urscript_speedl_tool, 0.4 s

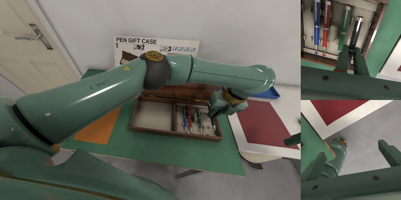R 488 354 86, 0 100 0, 92 0 -39, 110. L 269 420 246, -10 99 2, 99 10 -12, 12. Base. Head 23 52. Camera 507, 0 79 62, 100 0 0

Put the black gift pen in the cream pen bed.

speedl(in_tool([0.000, 0.000, 0.000, 0.00, 0.00, 0.00]), a=5) # right
rq_move(0) # right
speedl(in_tool([0.012, 0.001, 0.029, 0.00, 0.00, 0.00]), a=5) # left
rq_move(236) # left
set_base([0.000, 0.000, 0.000])
set_head([0.00, 0.00])
